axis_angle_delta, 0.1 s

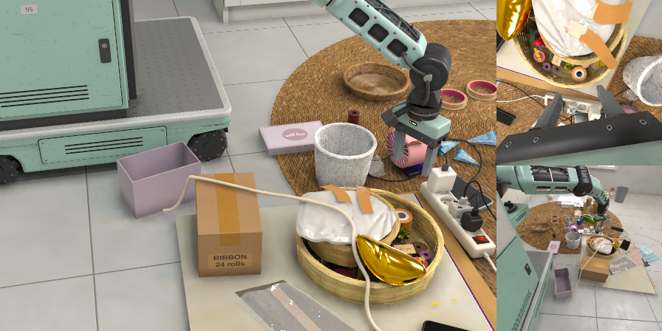R 624 -648 216, 0 0 -100, -49 87 0, 64. Camera 6 -1734 1072, 19 79 -59, 97 -22 2

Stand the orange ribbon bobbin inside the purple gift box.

position: 0.0 0.0 -2.5; rotation: -0.76 -0.63 0.16 0.1
